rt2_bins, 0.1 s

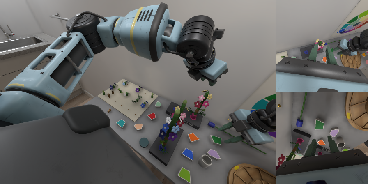R 579 -60 93, -9 27 -96, -67 -73 -14, 38. L 588 95 294, 61 -26 -75, -36 -93 3, 27. Base. Head 44 42. Camera 177 59 523, 53 52 -67, 70 -71 0

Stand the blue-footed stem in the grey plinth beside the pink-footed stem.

0 133 130 126 136 132 116 167 126 129 130 126 125 114 193 128 128 128 128 128
